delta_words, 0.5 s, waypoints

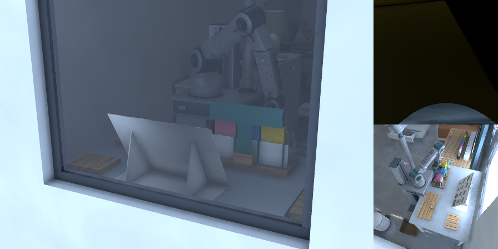R 383 694 1930, 12 97 23, -89 0 46, 53. Base. Camera 1507, 0 29 96, 100 1 0

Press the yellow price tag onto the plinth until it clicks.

R right 1 down 13 near 1 tipaway 0 close 10 B500500500
